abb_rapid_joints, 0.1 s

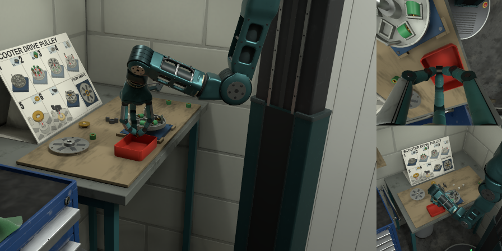R joints 39 4 108 -40 -99 -112, 292 -259 74, 0 0 -100, 46 89 0, 8, tips 0 -15 153, 13 8 153, -5 3 149. Torso joints 845. Base. Camera 1057 730 594, -66 -66 -37, -72 69 6
MoveAbsJ [38.7,3.7,107.9,-39.7,-99.3,-112.4], vmax, fine, tool0;
g_MoveTo 7.9;
Set_thumb [0.0,-15.0,152.7];
Set_index [13.5,7.8,153.0];
Set_middle [-5.4,3.1,148.6];
Set_torso [845.1];
Set_base [0.0,0.0,0.0];

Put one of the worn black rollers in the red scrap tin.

MoveAbsJ [38.7,3.1,104.9,-39.4,-96.5,-110.1], vmax, fine, tool0;
g_MoveTo 0.0;
Set_thumb [0.0,-6.7,148.6];
Set_index [2.6,-1.1,146.1];
Set_middle [-5.1,4.0,148.4];
